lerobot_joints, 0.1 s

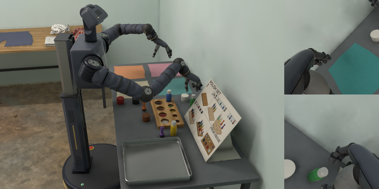R joints 63 6 -54 71 29 -80 39, 672 5 136, -1 -1 -100, 99 16 -1, 50, tips 14 15 125, 24 79 125, 6 79 126, -10 40 66, -21 39 59. L joints 74 76 -61 124 69 -75 43, 489 310 242, 0 0 -100, -100 8 0, 96, tips 15 12 123, 21 -106 124, 4 -106 125, -13 -107 122, -28 -104 102. Torso joints 665. Base. Camera 370 -1658 1070, -1 86 -50, 100 1 -1
{"right_j1.pos": 63.2, "right_j2.pos": 6.0, "right_j3.pos": -54.2, "right_j4.pos": 71.2, "right_j5.pos": 28.6, "right_j6.pos": -80.2, "right_j7.pos": 39.2, "right_grip.pos": 52, "right_thumb_x.pos": 14.5, "right_thumb_y.pos": 14.5, "right_thumb_z.pos": 124.7, "right_index_x.pos": 23.8, "right_index_y.pos": 78.8, "right_index_z.pos": 125.3, "right_middle_x.pos": 5.9, "right_middle_y.pos": 79.3, "right_middle_z.pos": 125.7, "right_ring_x.pos": -10.2, "right_ring_y.pos": 39.9, "right_ring_z.pos": 66.2, "right_little_x.pos": -20.9, "right_little_y.pos": 38.7, "right_little_z.pos": 59.4, "left_j1.pos": 73.6, "left_j2.pos": 76.0, "left_j3.pos": -61.2, "left_j4.pos": 123.6, "left_j5.pos": 69.1, "left_j6.pos": -75.3, "left_j7.pos": 42.7, "left_grip.pos": 100, "left_thumb_x.pos": 15.0, "left_thumb_y.pos": 12.0, "left_thumb_z.pos": 123.1, "left_index_x.pos": 21.1, "left_index_y.pos": -105.7, "left_index_z.pos": 124.2, "left_middle_x.pos": 4.0, "left_middle_y.pos": -106.2, "left_middle_z.pos": 125.3, "left_ring_x.pos": -12.6, "left_ring_y.pos": -106.9, "left_ring_z.pos": 121.5, "left_little_x.pos": -28.1, "left_little_y.pos": -104.4, "left_little_z.pos": 102.2, "t1.pos": 664.7, "forward.pos": 0.0, "left.pos": 0.0, "turn_left.pos": 0.0}

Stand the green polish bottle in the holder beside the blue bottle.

{"right_j1.pos": 62.8, "right_j2.pos": 5.6, "right_j3.pos": -54.6, "right_j4.pos": 68.2, "right_j5.pos": 27.8, "right_j6.pos": -77.0, "right_j7.pos": 39.2, "right_grip.pos": 51, "right_thumb_x.pos": 14.6, "right_thumb_y.pos": 14.2, "right_thumb_z.pos": 124.7, "right_index_x.pos": 23.7, "right_index_y.pos": 79.0, "right_index_z.pos": 125.3, "right_middle_x.pos": 5.9, "right_middle_y.pos": 79.4, "right_middle_z.pos": 125.6, "right_ring_x.pos": -10.3, "right_ring_y.pos": 39.9, "right_ring_z.pos": 66.3, "right_little_x.pos": -20.6, "right_little_y.pos": 38.8, "right_little_z.pos": 59.4, "left_j1.pos": 73.6, "left_j2.pos": 76.0, "left_j3.pos": -61.2, "left_j4.pos": 123.6, "left_j5.pos": 69.1, "left_j6.pos": -75.3, "left_j7.pos": 42.7, "left_grip.pos": 100, "left_thumb_x.pos": 15.0, "left_thumb_y.pos": 12.0, "left_thumb_z.pos": 123.1, "left_index_x.pos": 21.1, "left_index_y.pos": -105.6, "left_index_z.pos": 124.2, "left_middle_x.pos": 4.0, "left_middle_y.pos": -106.2, "left_middle_z.pos": 125.3, "left_ring_x.pos": -12.6, "left_ring_y.pos": -106.9, "left_ring_z.pos": 121.5, "left_little_x.pos": -28.2, "left_little_y.pos": -104.4, "left_little_z.pos": 102.2, "t1.pos": 665.4, "forward.pos": -0.1, "left.pos": 0.0, "turn_left.pos": 0.0}
